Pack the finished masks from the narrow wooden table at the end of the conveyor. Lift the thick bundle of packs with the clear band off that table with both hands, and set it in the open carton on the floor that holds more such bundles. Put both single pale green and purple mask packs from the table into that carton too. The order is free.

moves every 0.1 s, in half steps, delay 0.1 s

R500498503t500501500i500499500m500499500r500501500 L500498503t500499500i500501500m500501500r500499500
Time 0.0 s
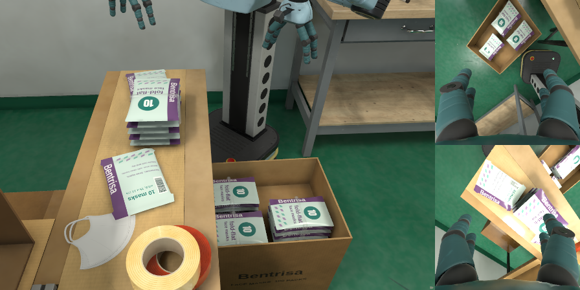C542 R439594488500600500575500434112t519434631i519566631m481566631r481434631e418551560 L548607465500600500425500566112t519566631i519434631m481434631r481566631e609585498

R501504504493496500500t500512500i500488500m500488500r500512500 L492502496500498507500t500488500i500512500m500512500r500488500
R501514509482488498500 L481508487499496520500e499520506
R505526514468478496500t500511500i500489500m500489500r500511500 L467516474501492536500t500489500i500511500m500511500r500489500
R505534518455470495500t500510499i500490499m500490499r500510499 L454522462501490550500t500489499i500511499m500511499r500490499
R508542521448464495500t500511500i500490500m500490500r500510500 L443526454501488560500t500489500i500511500m500511500r500489500
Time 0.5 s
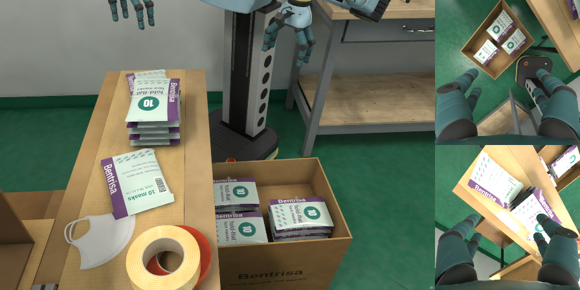C542 R439597488501599488580492440091t519447631i519554632m481554632r481446632e413552564 L544608462487599501424490564091t519553631i519446631m481446631r481554631e609587498

R509546523442460494500t500501500i500499500m500499500r500501500 L440528449500486566500t500489500i500511500m500511500r500489500e499552530
R510548525441458495500t500510500i500484500m500484500r500516500 L438530446501484568500t500488500i500512500m500512500r500488500e494560529
R509548523441458495500t500503500i500496500m500496500r500504500 L435532446501484568500t500488500i500512500m500512500r500489500
R511550522441460495500 L432534445501486568500t500494500i500511500m500511500r500489500
R511552522439460494500t500508500i500489499m500489499r500511499 L431534444501486568500t500495500i500505500m500505500r500495500
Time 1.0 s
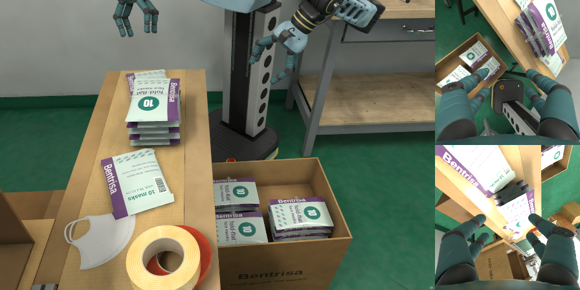C542 R441607491513586450592471474067t519458631i519541632m481541632r481459632e398563584 L530615451444583500432453556057t519535631i519462631m481462631r481538631e608597504

R511552522439460494500t500499500i500501500m500501500r500499500 L428534443503484567500t500497500i500505500m500505500r500495500
R512554524439460497500 L424534441504484565500t500496499i500505499m500505499r500495499
R513558522438462499500i500506500m500506500r500494500 L415534438508484563500t500489498i500516497m500516497r500485497
R515562521437466501500 L403534432511484558500t500496499i500505499m500505499r500494499
R517560517445476505500 L389528429519484538500t500502501i500498501m500498501r500502501
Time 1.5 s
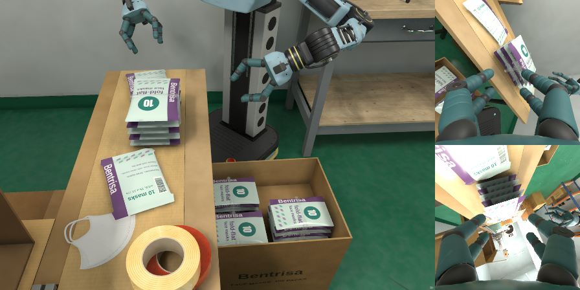C542 R444618495533557425593467516069t519457631i519542632m481542632r481458632e393579603 L513621438412548495456424547037t519527630i519474630m481474630r481527630e604607504

R520556515458490510500 L373518428528488512500i500493501m500493501r500506501
R522546511473502514500 L373504435532492487500
R520534508484512516500 L385496441534494471500e407460382
R515526504492518516500 L399490447534494461500e376490401
R516524501495524518500 L390490448537494455500e338498409
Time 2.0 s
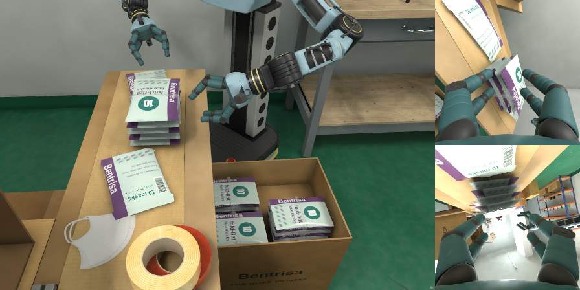C542 R449628497533540414594480527070t519457631i519543631m481543631r481457631e396596612 L487625424412547500455415527047t519531631i519469631m481469631r481531631e589605483

R515530497497526520500 L375490448541494447500
R515536494497526520500 L372496453541494447500
R511542492498524518500 L377502462538494449500
R510546490498520514500 L403514478529496458500
R509550489498514511500 L432524494520498469500
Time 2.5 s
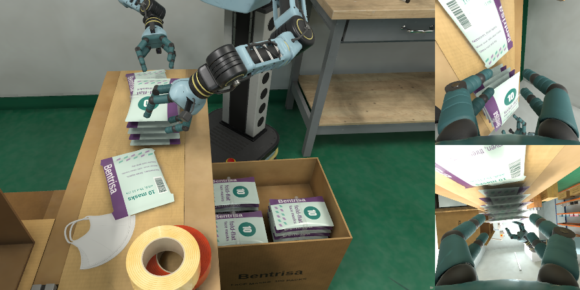C542 R451636495512541410599494510070t519457631i519543631m481543631r481457631e403611610 L463626413432572516427431502047t519532631i519468631m481468631r481531631e550599466

R509542491 L462526505511498480500
R507524495
R504508499501502502500 L495506503
hold
hold
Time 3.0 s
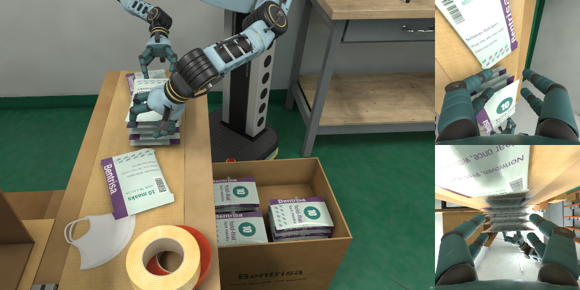C542 R452642494506541409600498505070t519457631i519543631m481543631r481457631e408618608 L456630413441578521420440496047t519532631i519468631m481468631r481531631e530590466

hold
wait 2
L503498505
R500498503 L503496508
hold
hold
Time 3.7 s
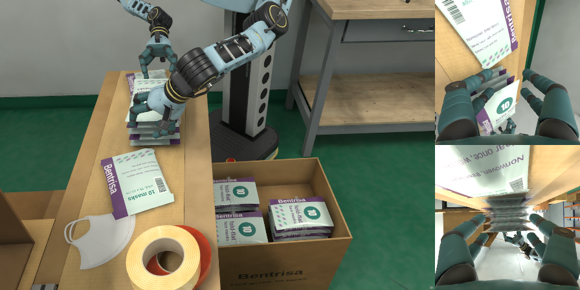C542 R452642494505542409600498505070t519457631i519543631m481543631r481457631e408618608 L456630413441578520420440497047t519532631i519468631m481468631r481531631e531590466

hold
R500500500 L501502504
R503504490 L502518506
R504508478 L501538509
R504512468 L501558512
R506514459 L500566514
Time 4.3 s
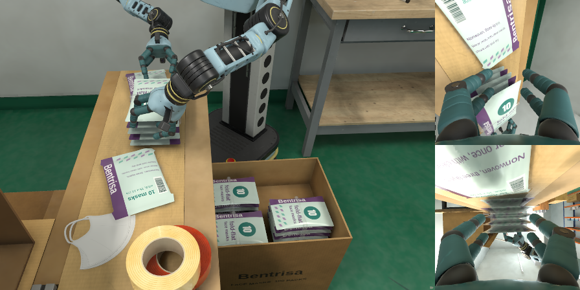C542 R452643491505542409600498505070t519457631i519543631m481543631r481457631e409619605 L456634414441578520420440496047t519532631i519468631m481468631r481531631e532593467

R506514459497502500500 L501558522
R505512462 L501540529500500500500
R504508470 L501520529
R502502479500500500500 L500506524
R501500487 L502500516
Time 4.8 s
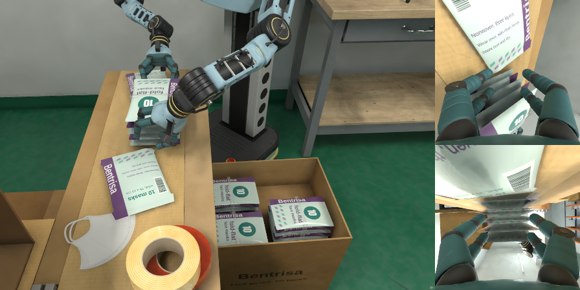C542 R453646483505541409600498504070t519457631i519543631m481543631r481457631e412621599 L456643418441578520420440496047t519532631i519468631m481468631r481531631e536600468

Rm500499500 L499498513
R500496493 L499496513503502500500
R500492493m500498500 L498492514
R500482493 L498482511m500499501
R500474493m500497501 L496472512r500500501
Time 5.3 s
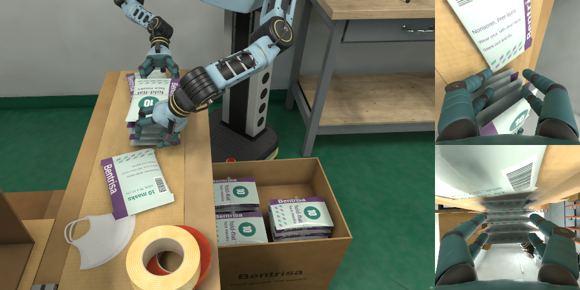C542 R453645483505541409600498505070t519457631i519543631m481545631r481457631e412621599 L456643418441578520420440496047t519532631i519468631m481468631r481532631e536600468

R500464493 L498464511
R500462493 L499462513
R500472493 L499472513
Rm500496501 Lr500501500
hold
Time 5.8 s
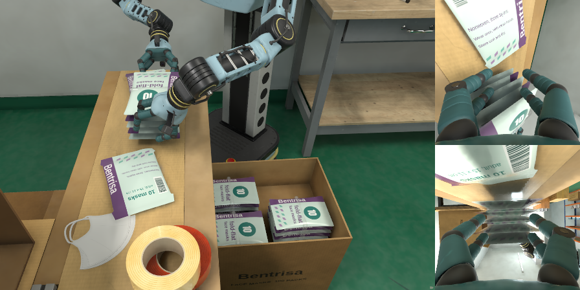C542 R453639483505540409600498505070t519457631i519543631m481545631r481457631e410619598 L456637418441578520420440496047t519532631i519468631m481468631r481531631e537599467

hold
Rm500495501 L498496511r500502500
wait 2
R519496492 L518496512
R539494490502498499500 L544494511500500500500m500500499
R565492484502496499500m500495502 L578492506501496502500
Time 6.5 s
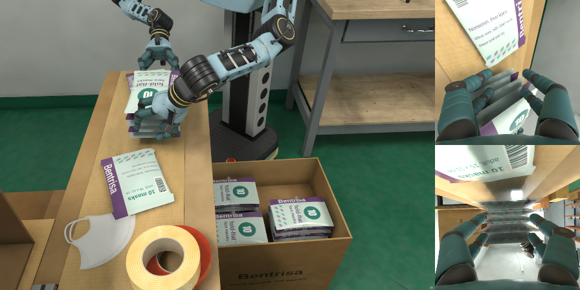C542 R455639483505540409600498505070t519457631i519543631m481544631r481457631e410619598 L458636418441578520420440496047t519532631i519468631m481469631r481532631e538599467

R581492480501492502500 L602490502501494502500e598514500
R592492474501488502500m500494502 L620492496503490500500
R596494469501486502500m500494501 L627492493503488500500m500499500
R596494466500486500500 L631494491502486499500
R597494464500486500500 L631494491502486499500
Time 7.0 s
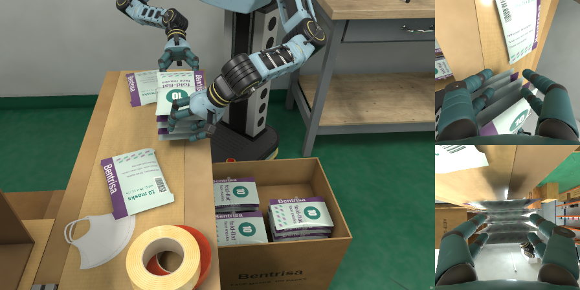C542 R473637479513540409599498513070t519457631i519543631m481544632r481457631e416622589 L481635415438577515421439490047t519532631i519468631m481469631r481532631e558602468

R596496462502484499500m500493501 L632494490502486499500r500501500
R596496462503484500500 L632496490504486499500m500499501
R594498460501484502500m500493500 L632498490503484500500
R593502459501484502500 L631500491502484499500
R595506458500484500500m500493500 L631504491502484499500
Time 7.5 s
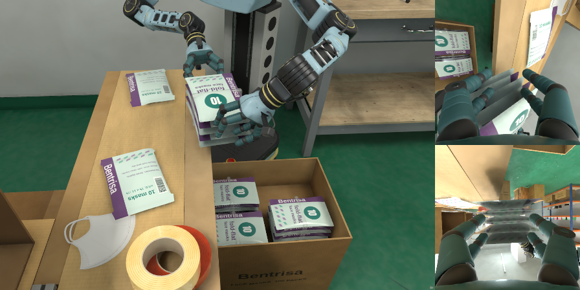C542 R493637472524540412597498525070t519457631i519543631m481544631r481457631e425623576 L509635410437577507423439480047t519532631i519468631m481469631r481532631e579598473

R596514462502484499500r500500501 L627512493502486499500e568450530
R590536475502488499500m500493501 L613536504503490500500m500498500
R584560494503496500500r500501501 L590560517
R567586522503506500500 L551586538500506500500
R548602544503516500500r500502501 L512600552500516500500
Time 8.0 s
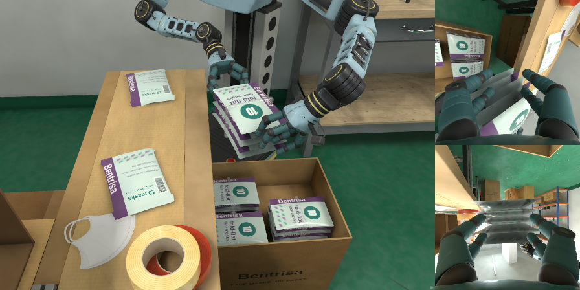C542 R512644469532540414594498534070t519457631i519543631m481543631r481455631e437624568 L534642408437578502425440472047t519532631i519468631m481469631r481532631e592589479

R533610560500524500500e568560562 L480608565502524499500
R522612565500526500500r500503501e568554569 L462610571503528500500
R516608567500528500500e566546569 L453608572503530500500
R513602564503528500500r500503500 L452604571503528500500
R512584552503524500500 L457588564502524499500m500498501
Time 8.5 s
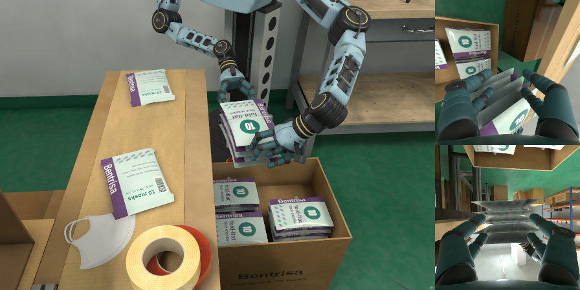C542 R517667483518540410598498519070t519457631i519543631m481543631r481456632e450636582 L529664419438578512422440485047t519532631i519468631m481469631r481532631e591598481

R509564540503520500500 L465568554502520499500
R505540521m500493501 L476540539r500501500
L486520525m500498500
L494506516501504502500
R497500492500502500500r500504501
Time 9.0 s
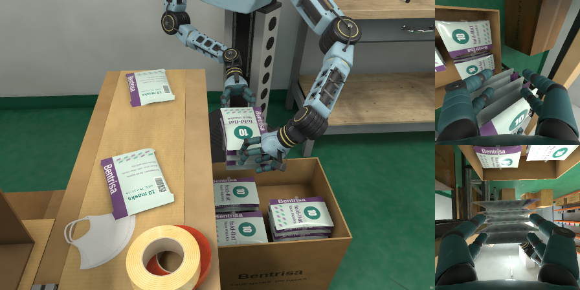C542 R519678490509541409600498509070t519457631i519543631m481543631r481456631e457640590 L524675426440578517420440493047t519532631i519468631m481468631r481531631e587606482

hold
hold
R499498491 Lr500502500
R499500491r500504500 L498504511
R499506491r500505500e506508491 L498510511e499510498
R499518491e506520491 L498522511e499522498
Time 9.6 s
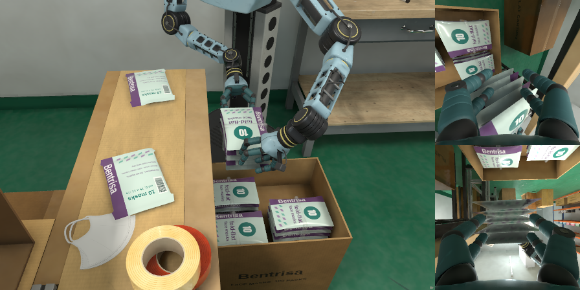C542 R519678491509540409600498509070t519457631i519543631m481543631r481456631e457640590 L524676426440578518420440493047t519532631i519468631m481468631r481531631e587606482

R499532491e506534491 L498534511e500534500
R499544491e506542491 L498546511m500499500e498548501
R499556491e506548491 L498558511e496556501
R499564491e509550491 L499566513r500503501e494562502
R499560491r500505501e507550493 L499562513e496560501
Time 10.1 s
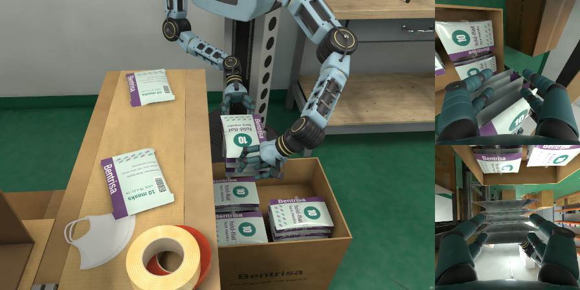C542 R519687491509540409600498509070t519457631i519543631m481543631r481456631e458647590 L524685426440578518420440494047t519532631i519468631m481468631r481531631e586614482

R498554490e506550491 L498556511e498556501
R498550490e504550492 L498552511e500554500
R498548490r500506501e503550490 L498550511e500552500
R499550491e503550490 L498550511e500554500
R499550491e503550490 L499552513m500499500r500503500e500554500
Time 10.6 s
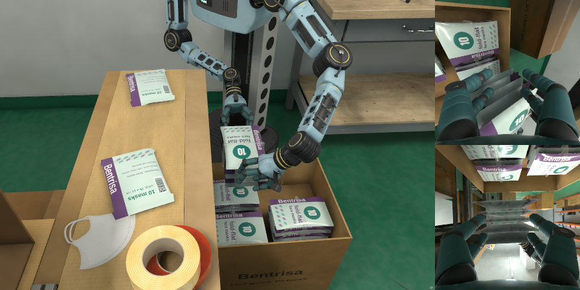C542 R519699490509540409600498509070t519457631i519543631m481543631r481456631e458659590 L524697426440578518421440493047t519532631i519468631m481468631r481531631e586625482

R499550491e504550492 L499552513e500554500
R498550490e504550492 L498552511e500554500
R498548490m500492500e503550490 L498550511e500552500
R498550490e503550490 L498550511m500499500r500503500e500554500
R499548491e503550490 L498550511e500554500
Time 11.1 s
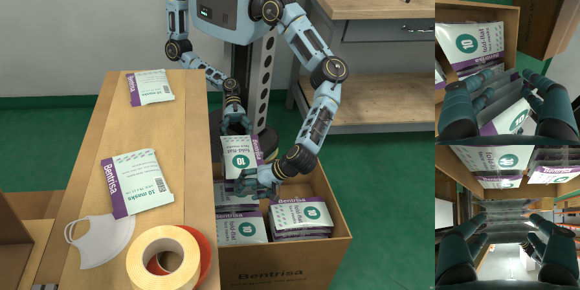C542 R519710491509540409600498509070t519457631i519543631m481543631r481456631e458670590 L524708426440578518420440493047t519532631i519468631m481468631r481532631e586637482

R499552491e504550492 L498552511e498556501
R499550491e504550492 L498552511e500554500
R499550491r500507501e503550490 L498550511r500503501e500552500
R499548491e503550490 L498550511e500552500
R498550490r500508501e503550490 L498552511e500554500
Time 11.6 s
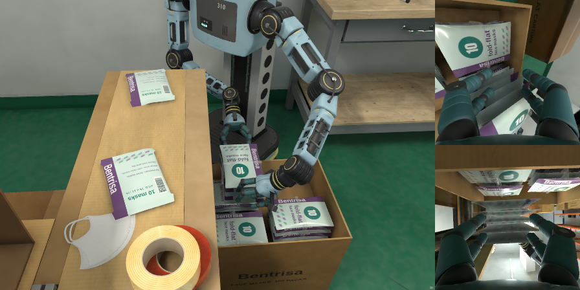C542 R519722491509540409600498508070t519457631i519543631m481543631r481456631e458683590 L524720426440578518420440493047t519532631i519468631m481468631r481532631e586650482

R498548490r500508500e503550490 L498550511e501552502
R498540490e501550492 L498542511e506548501
R499528491r500509500e501540492 L498528511e506536501
Re501522492 L500514510
L500506510
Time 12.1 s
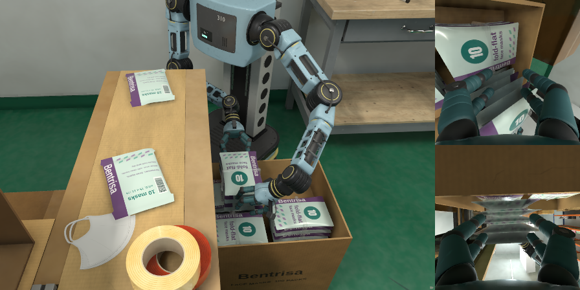C542 R519731491509540409600498508070t519457631i519543631m481543631r481457631e458693590 L524728426440578518421440493047t519532631i519468631m481468631r481531631e587658482

Lm500499501
Rm500493501 L498502511
hold
Lr500504500
hold
Lm500499500
Re490492473
Rm500494501e482488461
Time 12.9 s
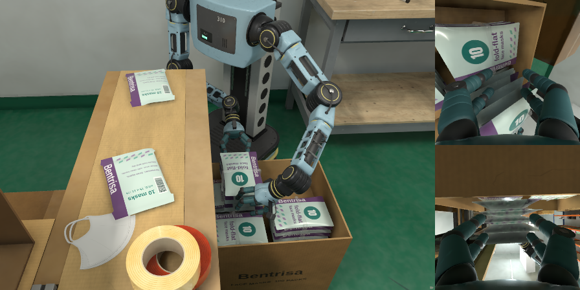C542 R519731491508540409600498508070t519457631i519543631m481543631r481457631e458693590 L524728426440578518420440494047t519532631i519468631m481468631r481531631e587659482

R491502480 L491504501
R477506465e482486461 L481508487503500500500
R461514449502498499500m500494500r500506501e483484463 L469516470503498500500
R451520437502496499500e484482460 L460522457m500499500r500504500
R451526437e491482463 L457528457503498500500
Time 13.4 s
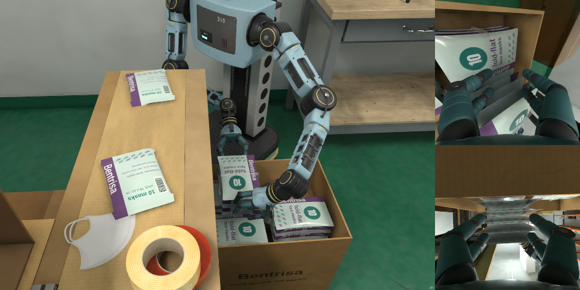C542 R515732486509540409600498509070t519457631i519543631m481543631r481458631e454691584 L521730422439578517421440493047t519532631i519468631m481468631r481532631e582661480

R458530444r500505501 L460530464
R470530458 L469530477502498499500
R481528469e506488474 L480528489
R489518481m500494500 L489520498
R494508492501500502500r500505500 L493510500m500499500
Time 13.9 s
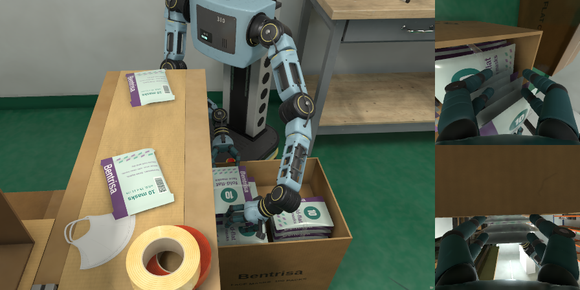C542 R508738478511540409599497511070t519457631i519543631m481543631r481457631e452689580 L515736414439578517421440491047t519532631i519468631m481468631r481532631e565664475

R497498500 L496498498
R497490507 L498490494
R497488510 L500488493
Rm500501500r500499500 Lr500499500
R499496506m500504500r500496500 L502494499m500501500r500497500
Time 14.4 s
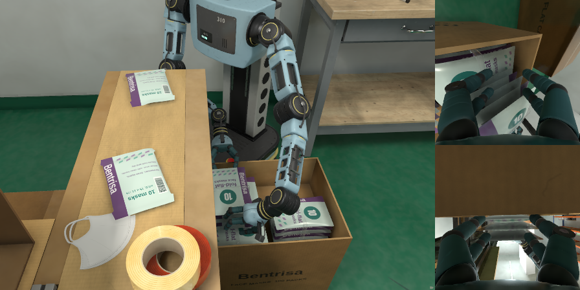C542 R507738479510541409599498511070t519457631i519543631m481538631r481462631e451688579 L515736412440578517420440491047t519532631i519468631m481468631r481535631e560663473

Rm500505500
R501498502r500496500
Rm500503500
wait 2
L498498501
hold
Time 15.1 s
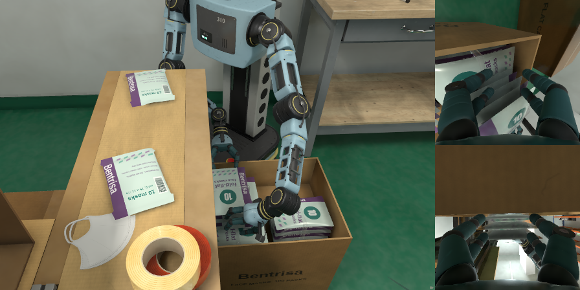C542 R507738479510541409599498511070t519457631i519543631m481543631r481457631e451688579 L515736412440578517420440491047t519532631i519468631m481468631r481532631e559663473

hold
hold
R500492503 L500468500498504501500t500502500i500498500m500498500r500501500
R501484504 L500438497494508502500
R500476507 L503400498488520504500
